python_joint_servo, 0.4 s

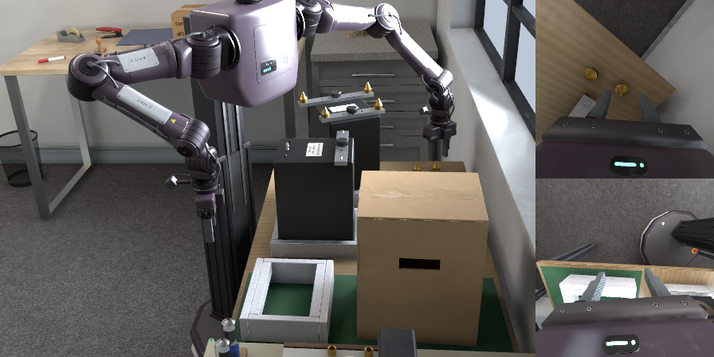R joints 79 113 -121 137 -56 -25 -115, 180 -368 890, 0 0 -100, -63 77 0, 70. L joints 66 67 -123 56 -37 19 -115, 363 608 757, 0 0 -100, 44 90 0, 50. Torso joints 810. Base. Camera 1279 -1405 1790, -58 68 -45, 78 62 -7
right.servo_j([1.380, 1.974, -2.112, 2.385, -0.973, -0.436, -2.004])
right.gripper.move(0.070)
left.servo_j([1.156, 1.170, -2.143, 0.974, -0.640, 0.333, -2.006])
left.gripper.move(0.050)
torso.move(0.810)
base.move(0.000, 0.000, 0.000)

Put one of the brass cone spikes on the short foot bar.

left.servo_j([1.082, 1.115, -2.128, 0.927, -0.593, 0.332, -1.952])
left.gripper.move(0.038)
